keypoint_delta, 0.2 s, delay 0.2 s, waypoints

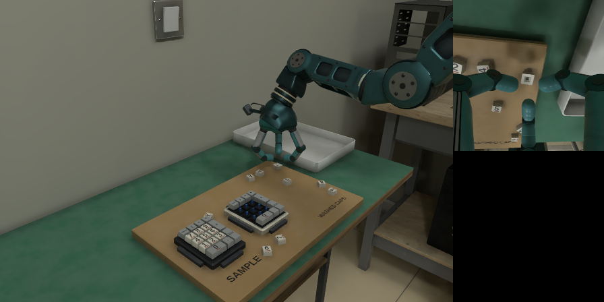R 136 443 896, 7 100 5, 92 -8 38, 30, tips 0 -23 136, 20 11 137, -20 12 137. Base. Camera 1350, 0 43 91, 100 0 0

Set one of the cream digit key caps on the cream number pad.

R490508491532501513510490530t500501501i499500500m501500500 B500500500
